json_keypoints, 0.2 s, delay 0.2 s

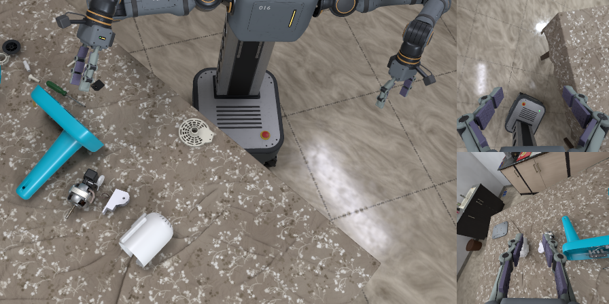R 466 -559 454, 71 -33 -63, -68 -54 -49, 38. L 423 335 276, 39 -3 -92, 48 -85 23, 106. Camera 1162 -366 1549, -41 13 -90, 7 99 11
{"right": {"points": [380.8, -519.5, 529.4, 485.6, -543.0, 468.4, 445.8, -574.7, 440.1]}, "left": {"points": [376.1, 337.9, 386.9, 452.9, 281.0, 290.8, 393.0, 388.1, 262.1]}}

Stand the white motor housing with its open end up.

{"right": {"points": [467.9, -555.4, 460.6, 574.7, -547.3, 399.2, 541.5, -580.4, 364.6]}, "left": {"points": [376.5, 337.7, 386.5, 453.3, 280.9, 290.3, 393.4, 387.9, 261.7]}}
